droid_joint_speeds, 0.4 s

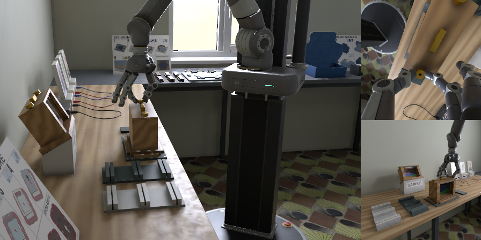R joints 41 23 -25 122 6 43 -54, 264 -397 181, 1 -1 -100, 82 -57 2, 18, tips 0 -23 175, 30 95 176, 0 18 178, -30 96 176. Torso joints 779. Base. Camera 1735 382 596, -88 -36 -29, -38 92 2

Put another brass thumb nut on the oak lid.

[-0.32, 0.06, -0.36, 0.01, 0.21, 0.03, 1.21, 0.98, 0.000, 0.000, 0.000, 0.000, 0.000, 0.000, 0.000, 0.000, 0.000, 0.000, 0.000, 0.000, 0.000, 0.000, 0.000, 0.000]
